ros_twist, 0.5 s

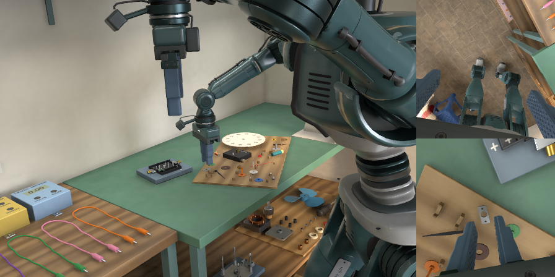R 341 -505 45, 1 0 -100, 44 -90 0, 23. L 392 140 410, 0 0 -100, 0 -100 0, 110. Base. Camera 352 837 571, -1 -95 -32, -100 3 -5

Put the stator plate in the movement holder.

right_twist: {linear: {x: -0.001, y: 0.001, z: -0.034}, angular: {x: 0.00, y: 0.01, z: 0.00}}
right_gripper: {position: 0.020}
left_twist: {linear: {x: 0.000, y: 0.000, z: 0.000}, angular: {x: 0.00, y: 0.00, z: 0.00}}
left_gripper: {position: 0.110}
cmd_vel: {linear: {x: 0.000, y: 0.000}, angular: {z: 0.000}}
